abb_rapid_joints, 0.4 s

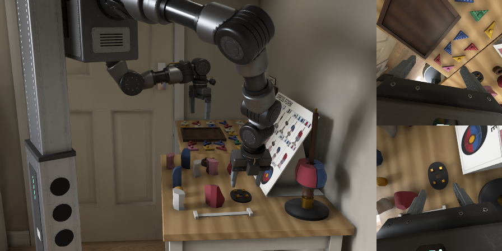R joints 55 72 -112 97 -18 2 43, 356 -440 70, 19 38 -90, 90 -45 0, 66. L joints 28 -7 -13 77 1 -106 14, 571 134 141, 0 0 -100, 0 -100 0, 110. Torso joints 885. Base. Camera -397 -1294 556, 52 81 -26, 84 -53 1
T_ROB_R: MoveAbsJ [55.3,72.3,-111.9,97.5,-18.1,2.1,43.4], vmax, fine, tool0;
T_ROB_R: g_MoveTo 66.0;
T_ROB_L: MoveAbsJ [28.1,-6.7,-12.5,77.2,0.7,-106.1,13.5], vmax, fine, tool0;
T_ROB_L: g_MoveTo 110.0;
Set_torso [884.8];
Set_base [0.0,0.0,0.0];

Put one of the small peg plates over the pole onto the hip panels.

T_ROB_R: MoveAbsJ [52.0,67.8,-111.6,93.9,-15.2,0.7,44.4], vmax, fine, tool0;
T_ROB_R: g_MoveTo 56.0;
T_ROB_L: MoveAbsJ [28.2,-6.7,-12.5,77.2,0.7,-106.0,13.5], vmax, fine, tool0;
Set_base [0.0,-0.1,0.0];
